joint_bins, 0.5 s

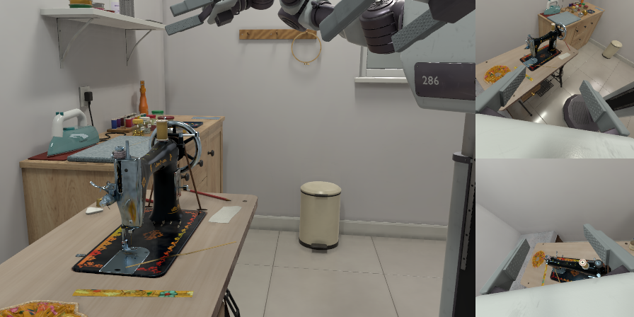R joints 58 106 -28 137 -60 -26 -24, 463 -486 1222, 91 -23 -34, -34 -89 -29, 104. L joints 92 48 -67 92 -65 45 -126, 521 99 1167, -8 -87 -49, -98 15 -10, 104. Torso joints 712. Camera 978 464 1137, -58 -79 -21, -81 59 0

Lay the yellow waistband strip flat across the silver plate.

124 118 123 130 133 133 106 144 128 128 128 127 128 128 128 255 128
